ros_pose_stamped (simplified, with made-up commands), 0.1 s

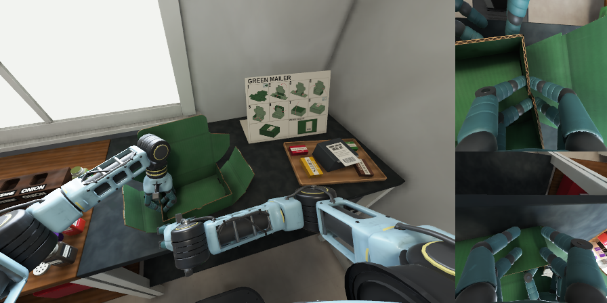R 353 80 52, 48 25 -84, -14 97 21, 30, tips 19 -23 131, 19 23 131, -19 22 131, -19 -23 131. L 449 127 51, -28 17 -94, 3 99 17, 0, tips 18 1 126, 19 -13 129, -19 -4 124, -19 10 127. Base. Head -15 47. Camera 129 -20 612, 66 -18 -73, -26 -97 0
right_pose: {position: {x: 0.3533, y: 0.0801, z: 0.0518}, orientation: {x: -0.042, y: 0.958, z: 0.121, w: 0.257}}
right_gripper: {position: 0.0298}
right_thumb: {thumb_x: 0.0187, thumb_y: -0.0233, thumb_z: 0.1309}
right_index: {index_x: 0.0186, index_y: 0.0227, index_z: 0.1308}
right_middle: {middle_x: -0.0186, middle_y: 0.0217, middle_z: 0.1306}
right_ring: {ring_x: -0.0186, ring_y: -0.0230, ring_z: 0.1307}
left_pose: {position: {x: 0.4492, y: 0.1267, z: 0.0508}, orientation: {x: -0.002, y: -0.986, z: -0.084, w: 0.144}}
left_gripper: {position: 0.0000}
left_thumb: {thumb_x: 0.0181, thumb_y: 0.0008, thumb_z: 0.1263}
left_index: {index_x: 0.0186, index_y: -0.0131, index_z: 0.1286}
left_middle: {middle_x: -0.0186, middle_y: -0.0037, middle_z: 0.1239}
left_ring: {ring_x: -0.0186, ring_y: 0.0096, ring_z: 0.1269}
base: {forward: 0.0000, left: 0.0000, turn_left: 0.000}
head: {pan: -0.261, tilt: 0.820}

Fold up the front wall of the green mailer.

right_pose: {position: {x: 0.3523, y: 0.0640, z: 0.0554}, orientation: {x: -0.055, y: 0.957, z: 0.124, w: 0.255}}
right_gripper: {position: 0.0302}
right_thumb: {thumb_x: 0.0187, thumb_y: -0.0227, thumb_z: 0.1309}
right_index: {index_x: 0.0186, index_y: 0.0231, index_z: 0.1308}
right_middle: {middle_x: -0.0186, middle_y: 0.0267, middle_z: 0.1325}
right_ring: {ring_x: -0.0186, ring_y: -0.0228, ring_z: 0.1315}
left_pose: {position: {x: 0.4477, y: 0.1199, z: 0.0403}, orientation: {x: -0.003, y: -0.985, z: -0.085, w: 0.148}}
left_thumb: {thumb_x: 0.0179, thumb_y: -0.0140, thumb_z: 0.1168}
left_index: {index_x: 0.0186, index_y: 0.0035, index_z: 0.1211}
left_middle: {middle_x: -0.0186, middle_y: 0.0052, middle_z: 0.1197}
left_ring: {ring_x: -0.0186, ring_y: -0.0051, ring_z: 0.1197}
